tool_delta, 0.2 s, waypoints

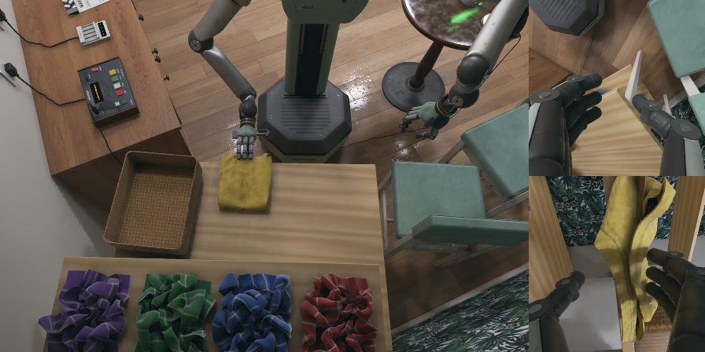R -105 1289 587, -2 -1 -100, 0 -100 1, 73, tips 0 -48 145, 23 43 147, 0 43 147, -23 43 146. L 480 1107 614, -25 97 6, 72 23 -65, 36, tips 0 28 145, 23 -26 146, 0 -26 147, -23 -26 146. Base. Camera 2008, -2 93 38, 100 3 0

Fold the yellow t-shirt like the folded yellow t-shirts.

R500506494499501500487t500506500i500492500m500492500r500492500 L500500501500500500501t500501500i500500500m500500500r500501500 B500500500
